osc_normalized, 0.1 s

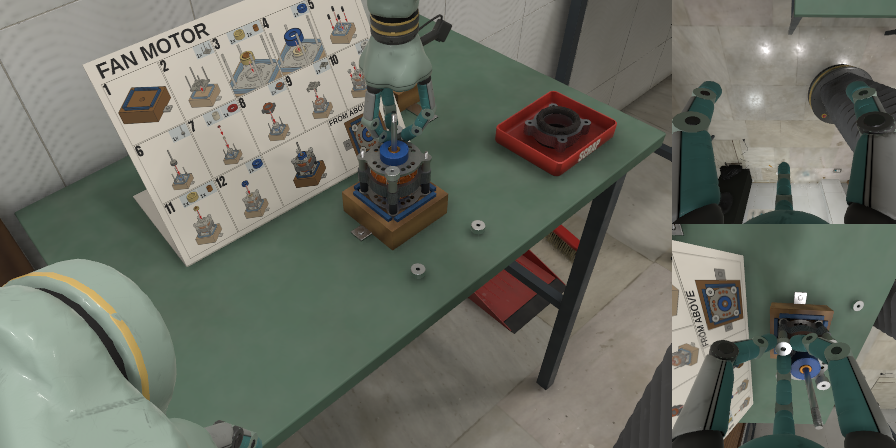R 585 -314 123, 0 0 -100, -54 84 0, 17, tips 0 -18 146, 13 9 146, -13 7 145. L 539 290 231, 0 0 -100, 0 -100 0, 142, tips 0 82 147, 71 -41 147, -71 -41 147. Base. Camera 377 362 676, 29 -63 -72, -93 -35 -7

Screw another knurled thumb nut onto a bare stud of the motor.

[-0.003, 0.003, 0.004, 0.002, 0.004, -0.271, 1.00, 0.000, 0.023, -0.013, -0.036, -0.021, -0.022, 0.029, -0.021, -0.021, 0.000, 0.000, 0.000, 0.000, 0.000, 0.000, -1.00, 0.000, 0.000, 0.000, 0.000, 0.000, 0.000, 0.000, 0.000, 0.000, 0.000, 0.000, 0.000]
